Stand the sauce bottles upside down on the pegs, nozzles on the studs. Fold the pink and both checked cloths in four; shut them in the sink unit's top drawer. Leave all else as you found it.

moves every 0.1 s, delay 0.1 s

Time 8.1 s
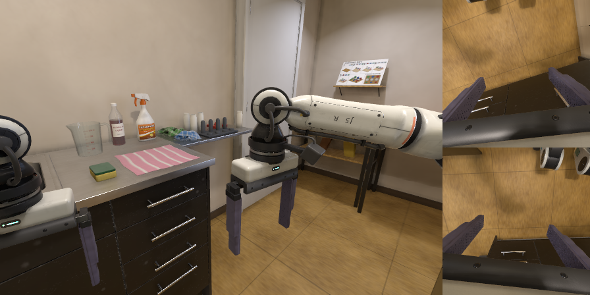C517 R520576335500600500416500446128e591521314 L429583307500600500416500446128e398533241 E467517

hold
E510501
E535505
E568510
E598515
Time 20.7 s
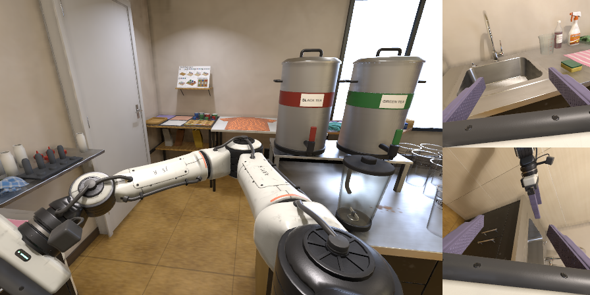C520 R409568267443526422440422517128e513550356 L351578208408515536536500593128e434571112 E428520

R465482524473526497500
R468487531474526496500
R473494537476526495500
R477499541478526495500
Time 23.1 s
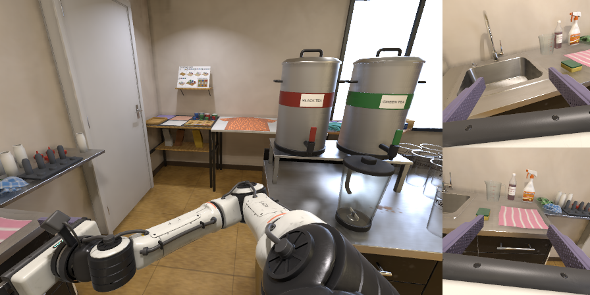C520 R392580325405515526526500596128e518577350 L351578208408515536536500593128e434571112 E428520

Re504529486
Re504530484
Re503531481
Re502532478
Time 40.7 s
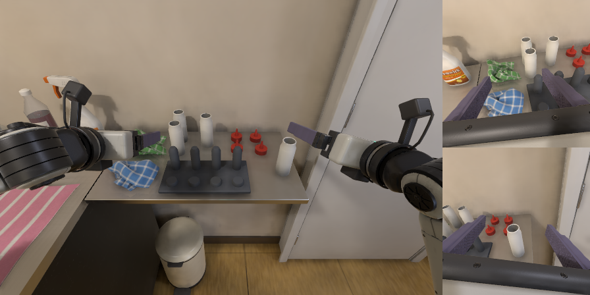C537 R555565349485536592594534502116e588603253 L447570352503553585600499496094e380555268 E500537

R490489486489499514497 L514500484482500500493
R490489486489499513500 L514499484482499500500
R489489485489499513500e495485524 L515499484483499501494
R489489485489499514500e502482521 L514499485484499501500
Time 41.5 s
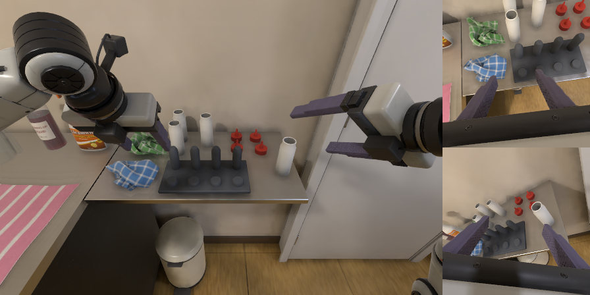C537 R546555336464554576572568486105e587590272 L459569339501586552600500498077e395544284 E500537

R490488486489499514500e505485511 L503499496496499500500e503491502
R490487486489498514500e506486509 L501500498498500500500
R490487485489498514495e506487508
R489487485489499514500e506489506
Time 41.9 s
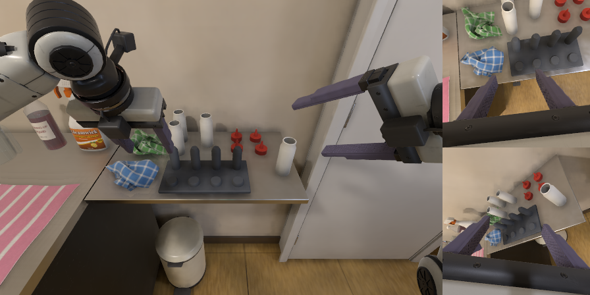C537 R542550329450556566556579475100e589584276 L460568337501588547600500498077e395542285 E500537

R489487485489499513497e507489504
R490487485489499513500e508491503
R490487485489499514500e508493501
R490486486490499514500e508494500
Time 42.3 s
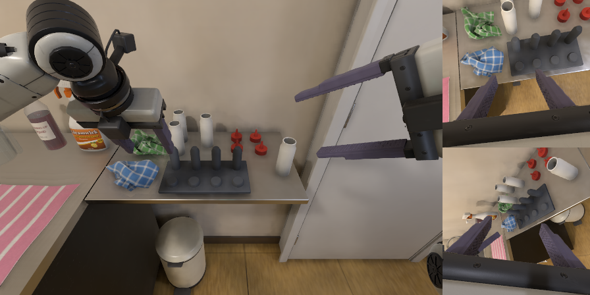C537 R536543322437555555537584460097e593580277 L460569337501588547600500498077e395542284 E500537

R490486486490499514495e509495498
R489486485489499514500e510496497
R490485485489499514497e510496496
R490485485489499514500e510497495
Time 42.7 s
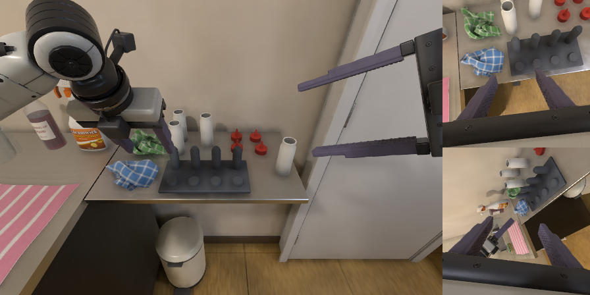C537 R532537316426549547522583448089e597577276 L460568338501588547600500498077e395541284 E500537

R490485486490499514500e510499494
R491486486490499513500e511500492
R492487488491499512496e510500492
R493489490493499510500e505502495
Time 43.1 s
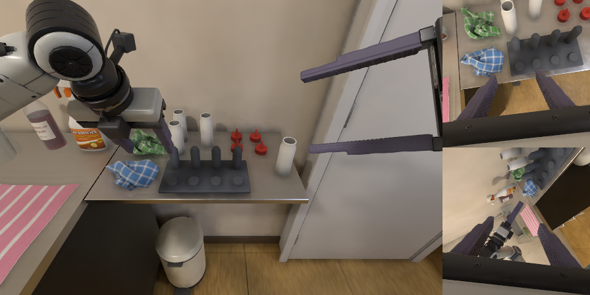C537 R528531310417540539506576435085e602577273 L460569338501588547600500498077e395542284 E500537

R494492492494499508500
R496494495496499505500
R498497496498499503500
R499499498499500502500
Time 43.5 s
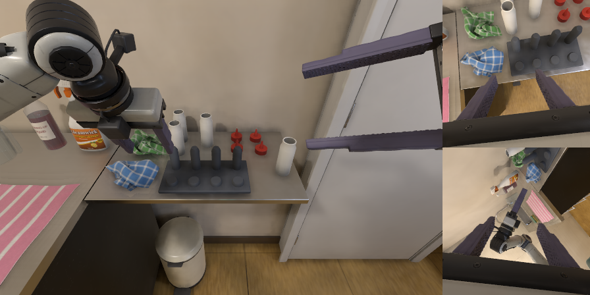C537 R526528307413534535500571430085e601578273 L460569337501588547600500498077e395542284 E500537

hold
hold
B501500500
R500500500 B508500500
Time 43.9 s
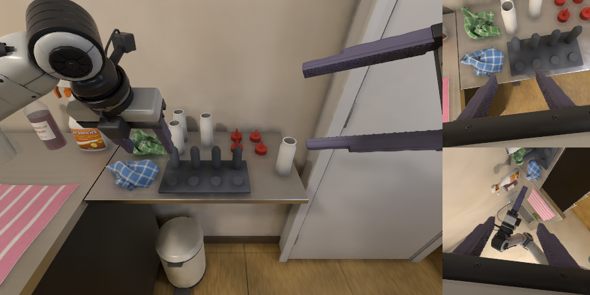C537 R526528306412533535498571429085e601578273 L460568338501588547600500498077e395542284 E500537

B520500499
B534500498
B547500498
B555500498
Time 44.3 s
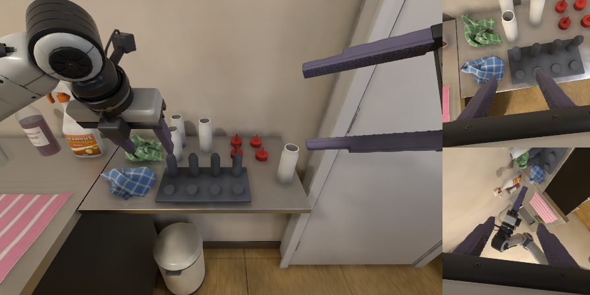C537 R526528306412533535498571429085e601578273 L460568338501588548600500498077e395542285 E500537

B559500498
B558500498
B554500498
B546500498
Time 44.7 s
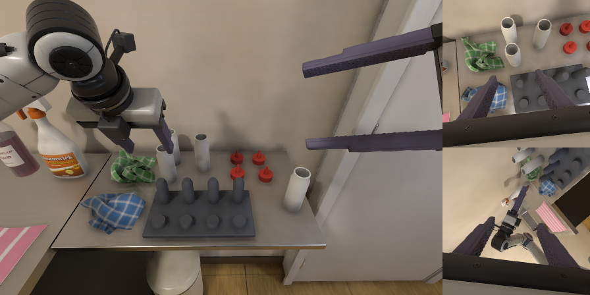C538 R526528306412533535499571429085e601578272 L460569337501588547600500498077e395541284 E500537

B535500499
B521500500
hold
hold
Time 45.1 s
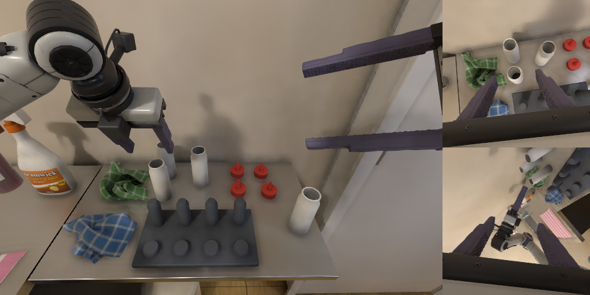C538 R526528306412533535499571429085e601578273 L460569337501588547600500498077e395541284 E500537

hold
hold
hold
hold
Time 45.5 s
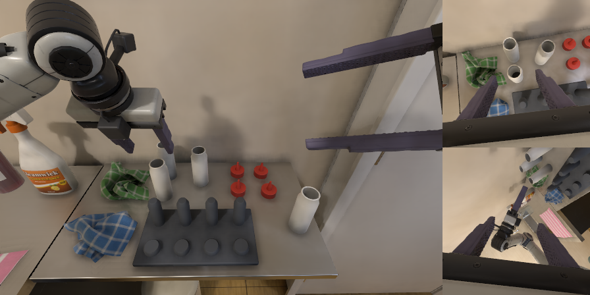C537 R526528306412533535499571429085e601578273 L460569337501588547600500498077e395541284 E500537

hold
L500502501
L500506503e497495498
L499510505e496493497
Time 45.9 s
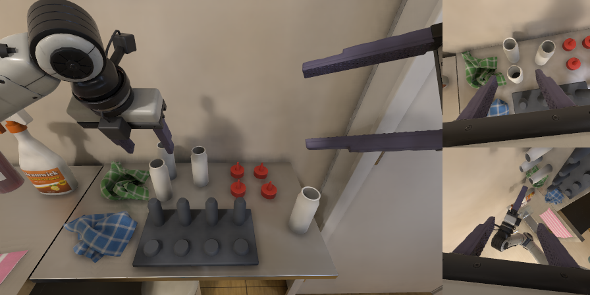C537 R526528306412533535499571429085e601578273 L460571338501588547600500498077e395541284 E500537

L498513507
L498519510500499500500
L498524511
L498526510
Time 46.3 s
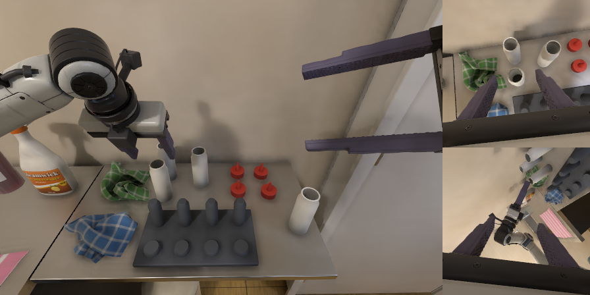C537 R526528306412533535499571429085e601579272 L459580343500588547600500499077e394544283 E500537

L498527509
L499527507
L500527505
L500524503
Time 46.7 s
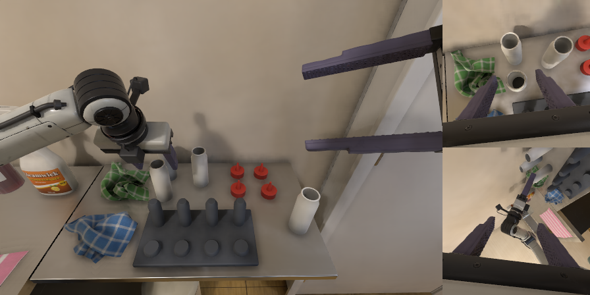C537 R526528306412533535499571429085e601579272 L459590345500588547600500499077e393549282 E500537

L500522502
L500518501
L500514501
L500510501
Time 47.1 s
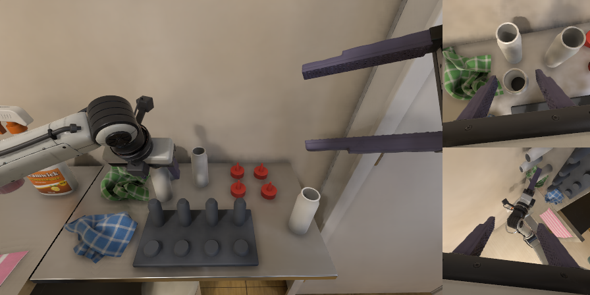C537 R526528306412533535499571429085e601579272 L459599346500588547600500499077e393553281 E500537

L500506501
L500503500
hold
hold
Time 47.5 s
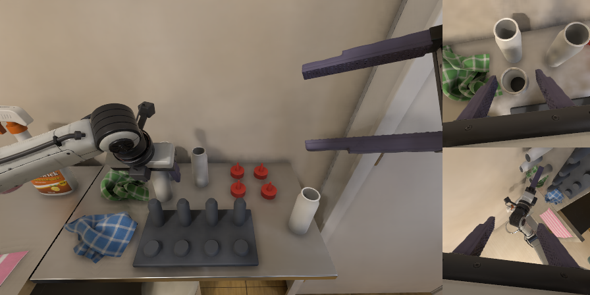C537 R526528306412533535499571429085e601579272 L459601346500588547600500499077e393554281 E500537

hold
L500500500500500500495
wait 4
L500500500500500500495
hold
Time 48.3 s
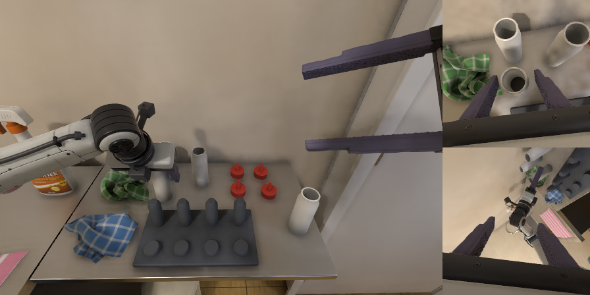C537 R526528306412533535499571429085e601579272 L459601346500588547600500499067e393554281 E500537

L500500500500500500495
hold
L500500500500500500495
hold
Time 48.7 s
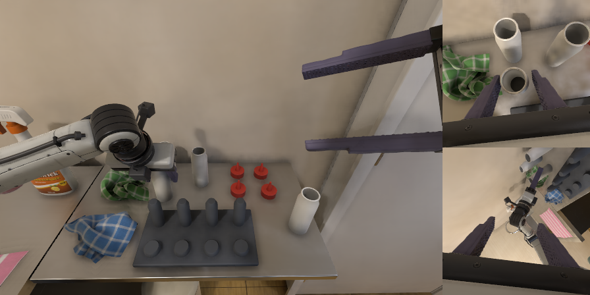C537 R526528306412533535499571429085e601579272 L459601346500588547600500499057e393554281 E500537

L500500500500500500495
hold
L500500500500500500495
hold
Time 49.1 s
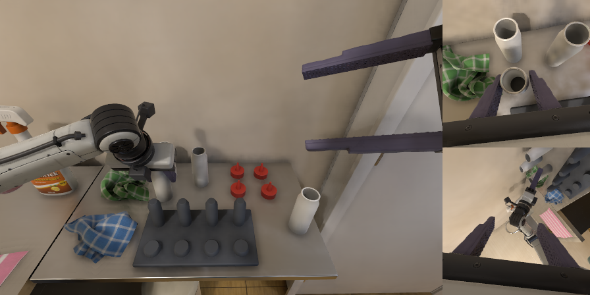C537 R526528306412533535499571429085e601579272 L459601346500588547600500499047e393554281 E500537

L500500500500500500495
hold
L500500500500500500495
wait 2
L500496500
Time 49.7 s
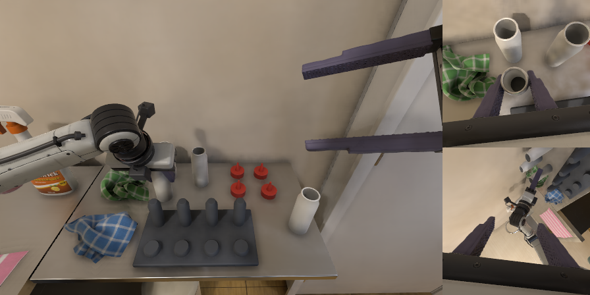C537 R526528306412533535499571429085e601579272 L459601346500588547600500499046e393554281 E500537

L500492499
L500485499
L500478498
L500471498
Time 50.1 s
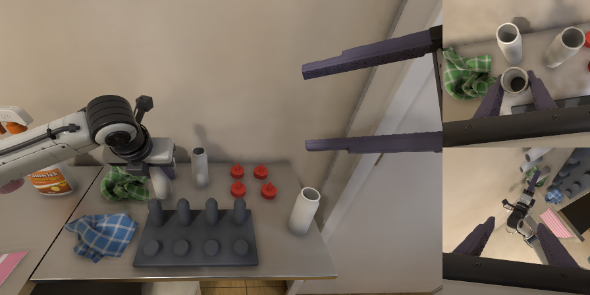C537 R526528306412533535499571429085e601579272 L459593345500588547600500499046e393551281 E500537

L500465497
L500462496499499499500
L501461496499499498500
L503464495498499497500
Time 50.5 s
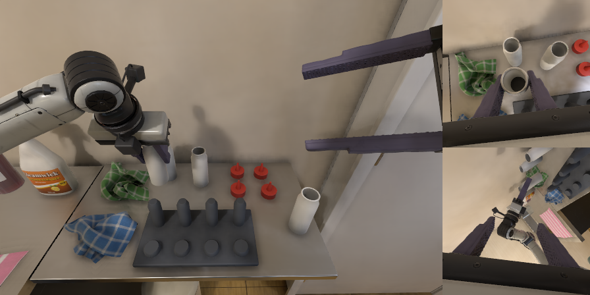C537 R526528306412533535499571429085e601579272 L459576344502589546600498500046e394544283 E500537

L506469494497498495500
L509475493497496492500
L510480492496495490500
L512485490495495487500
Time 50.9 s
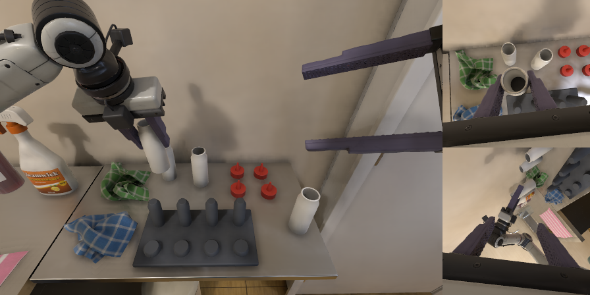C537 R526528306412533535499571429085e601579272 L462566341509590542599487505046e395540285 E500537

L514489489494494486500
L515491489493494485500
L516490490493494485500
L515489490494494485500e494501496
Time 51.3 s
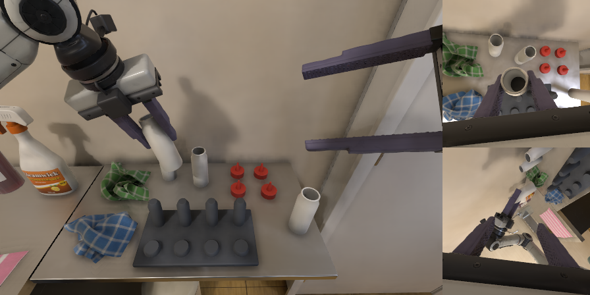C537 R526528306412533535499571429085e601579272 L469561336526590535593467517046e395541284 E500537

L515490489494494485500e493502495
L514489489494494485500e495506496
L514489490494494485500
L515489490493494485500
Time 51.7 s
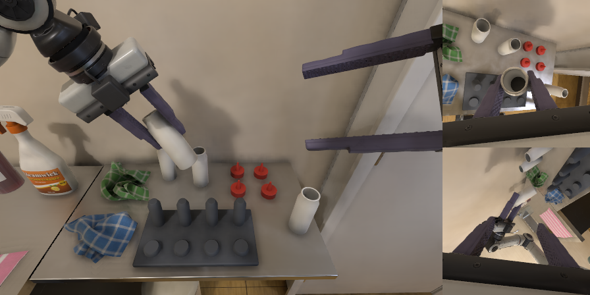C537 R526528306412533535499571429085e601578272 L475556331543585531581449529046e392543282 E500537

L515489489493494485500
L515489489494494485500
L515488490494494484500
L515488490494494484500
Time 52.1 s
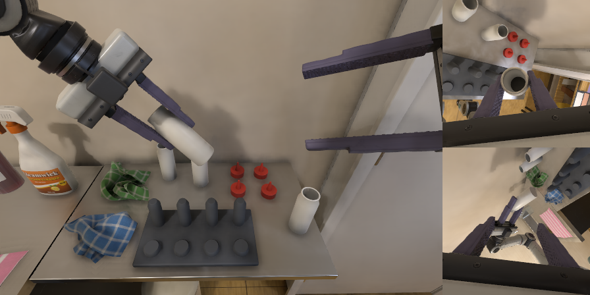C537 R526528306412533535499571429085e601578272 L482551327559576528564435542046e390547280 E500537

L514488490493494485500
L514488490493494485500
L514487491494494485500
L514488491494494485500
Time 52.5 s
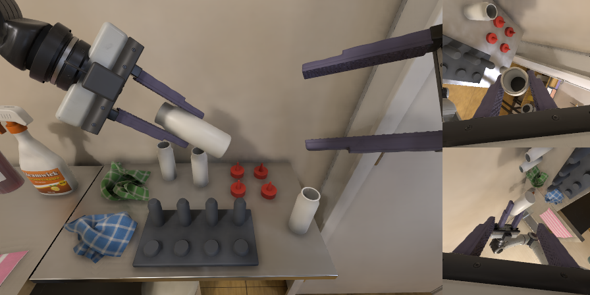C537 R526528306412533535499571429085e601578272 L488546322573563527543427554046e388552278 E500537

L514488490494494485500
L514487491494494485500
L513487491494494485500
L512488492494495486500
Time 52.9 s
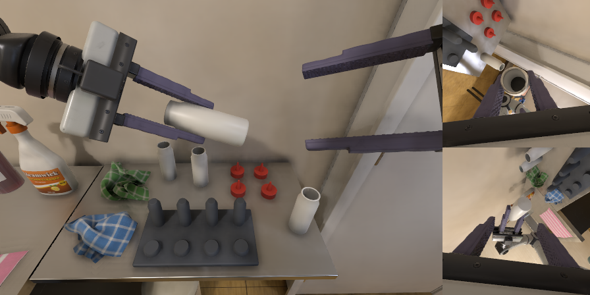C537 R526528306412533535499571429085e601578272 L495540318583548530520426564046e387557275 E500537

L511489492495495487500
L509490494496495489500
L507493495496497491500
L505495497497498494500
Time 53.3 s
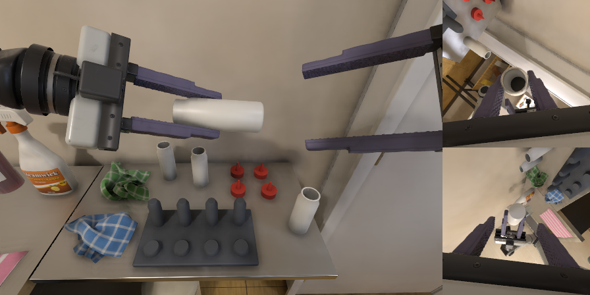C537 R526528306412533535499571429085e601578273 L499536316588535532503429570046e386561273 E500537

L503497498499499497500
hold
L501500500500500499500
hold
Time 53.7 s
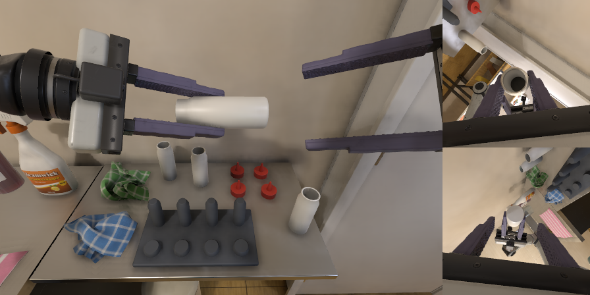C537 R526528306412533535499571429085e601578273 L499535315588533533500429571046e386561272 E500537

L500500500
hold
R498501501
R496501502
R493502503
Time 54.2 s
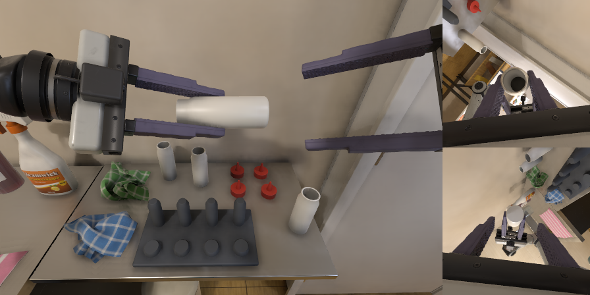C537 R525528307412533535499571429085e601579273 L499535315589533533500429571046e386562272 E500537

R489504504
R485505506
R482506507500499500500
R480507509
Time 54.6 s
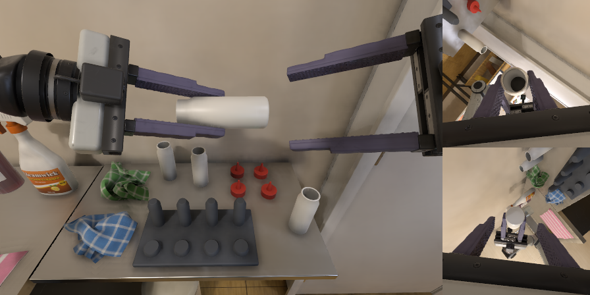C537 R520530309412533535499571429085e598580274 L499535315589533533500429571046e386561272 E500537

R478508510
R478508509500500499500
R481506508
R485505506
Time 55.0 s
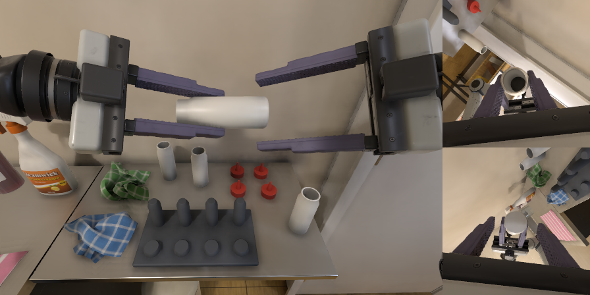C537 R510534313412534534500571429085e593580277 L499535315589533533500429571046e386561272 E500537

R488504505
R492503503500499500500
R496502502e494503502
R498501501
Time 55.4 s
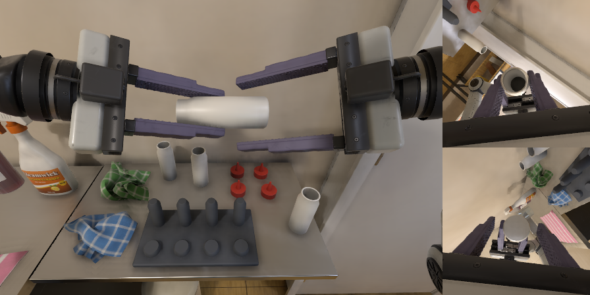C537 R506535315412534533501571429085e590581278 L499535315589533533500429571046e386561272 E500537

hold
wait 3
R500500500500500500495
hold
hold
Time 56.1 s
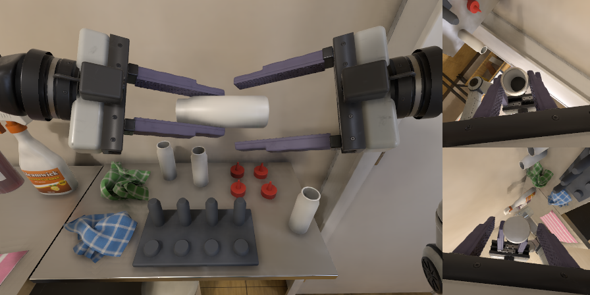C537 R505535315412534533501571429085e590581278 L499535315589533533500429571046e386561272 E500537

hold
R500500500500500500495
hold
R500500500500500500495
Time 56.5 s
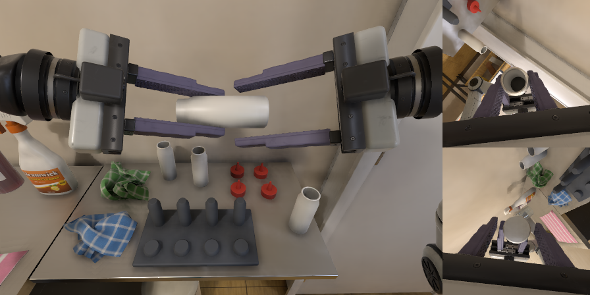C537 R505535315412534533501571429075e590581278 L499535315589533533500429571046e386561272 E500537

hold
R500500500500500500495
hold
R500500500500500500495
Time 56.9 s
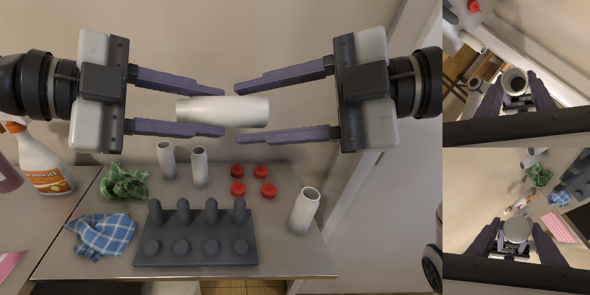C537 R505535315412534533501571429065e590581278 L499535315589533533500429571046e386561272 E500537

hold
R500500500500500500495
hold
R500500500500500500495
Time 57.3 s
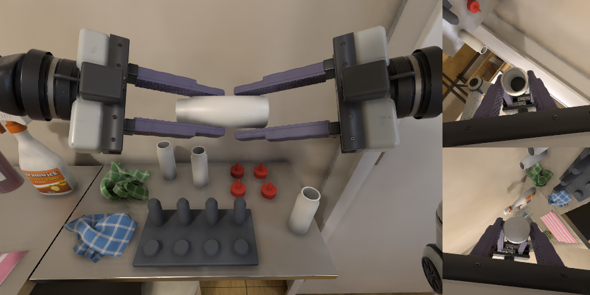C537 R505535315412534533501571429055e590581278 L499535315589533533500429571046e386561272 E500537

hold
R500500500500500500495
hold
R500500500500500500495
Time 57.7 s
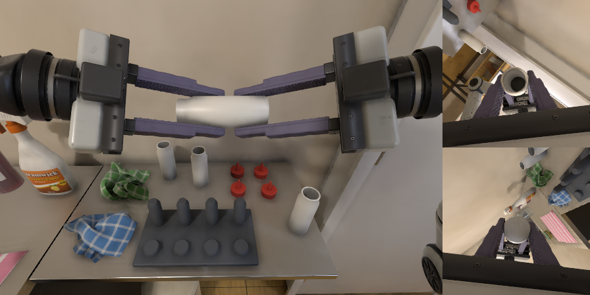C537 R505535315412534533501571429045e590581278 L499535315589533533500429571046e386561272 E500537

hold
R500500500500500500495
hold
hold
L500500500500500500531
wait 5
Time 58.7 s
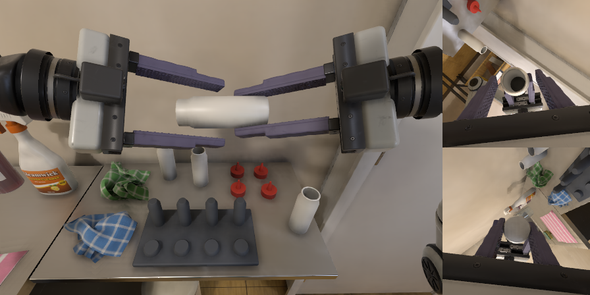C537 R505535315412534533501571429045e590581278 L499535315589533533500429571077e386561272 E500537

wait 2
L497498499
L493497497
L487495495
L482494493
L476492491500500501500
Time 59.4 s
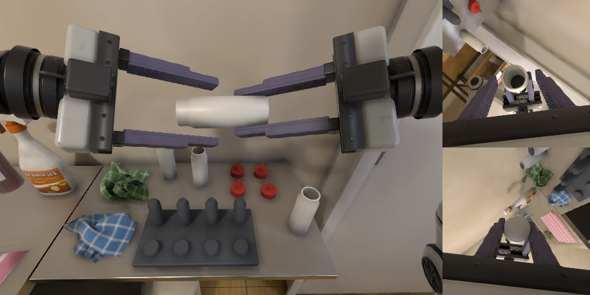C537 R505535315412534533501571429045e590581278 L495533313589533533500429571077e382560269 E500537

R499500500501500500500 L471492491501501502500
R498501500502498498500 L470493492501502503500e483491480
R497503500503497496500 L471496494502502505500
R495504500504496495500 L473501497504503509500
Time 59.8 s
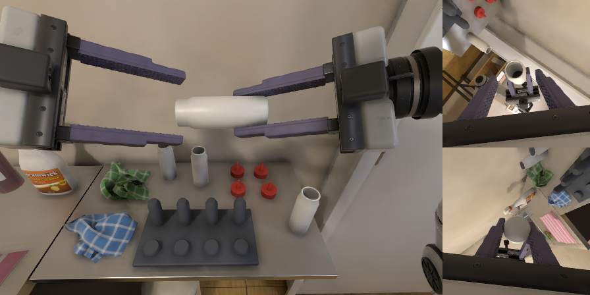C537 R505535315412535532504572431045e590580278 L483530310588536532503428570077e375557260 E500537

R494505501506494493504 L476506500504505511500
R492506501507492491500 L479509504505506513500
R491507501508492490500 L481512506506506514500
R491507501509491489500 L482513507506506515500
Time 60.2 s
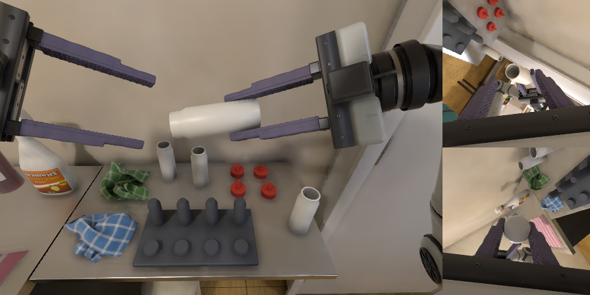C537 R502538315414543527519577439045e588576282 L472533310583548529521425563077e374554260 E500537

R491507501510491489500 L482513507506506516500
R491508502510491489500 L482513507506506516500
R491508502509491489500 L481513507506506515500
R491507501509491489500 L480513508506506515500
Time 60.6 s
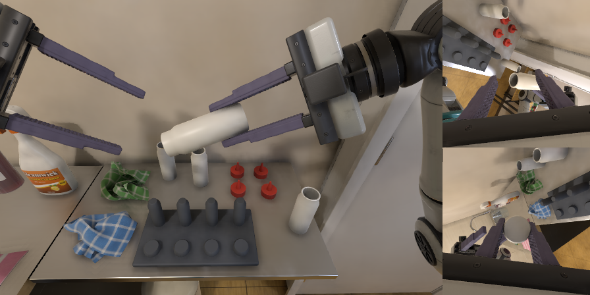C537 R497542316419555522543579457045e586570286 L463539314571565527547428551077e376551264 E500537

R490507501509491489500 L481513508506506515500
R491508502509491489500 L481512508507506515500
R491507502510491489500 L481512508507506515500
R492507502510491489500 L481512508506505515500
